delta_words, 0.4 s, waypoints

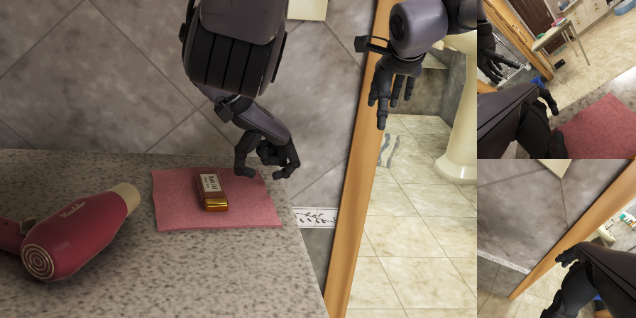R 299 400 1051, 0 100 0, 14 0 99, 96, tips 15 -12 123, 26 105 124, 5 106 125, -16 106 122, -40 102 103. L 83 480 902, -1 100 0, -98 -1 -20, 16, tips 16 -24 108, 23 -66 109, 5 -43 73, -11 -40 66, -27 -38 60. Camera 506, 4 44 90, 100 -8 0

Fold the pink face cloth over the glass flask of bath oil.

R right 0 tipaway 0 L right 1 down 28 near 1 tipnear 1 tipleft 4 close 1t500500500i500498500m500499501r500500500l500500499
